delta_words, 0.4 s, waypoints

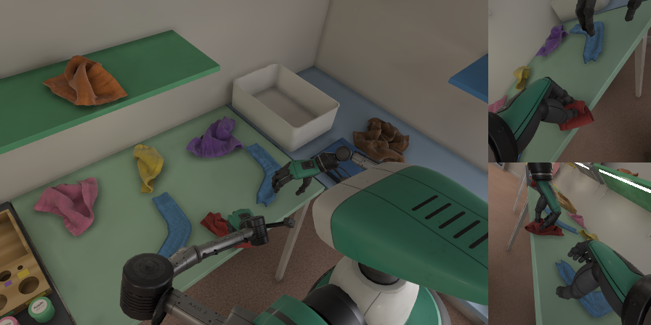R 230 940 776, -31 95 -6, -94 -32 -14, 71, tips 15 4 124, 21 89 125, 4 89 125, -13 90 122, -27 91 108. L 89 982 628, -1 100 4, 27 4 -96, 1, tips 15 -36 126, 22 -53 126, 3 -51 127, -13 -48 122, -28 -49 110. Base. Camera 1015, 6 72 69, 100 -9 0

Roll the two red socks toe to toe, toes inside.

R close 1t500500500i500500500m500500500r500500500l500500500 L left 1 down 1 away 4 tipaway 6 tipleft 2 close 1t500500499i499495500m501493499r500490500l499487501 B500500500
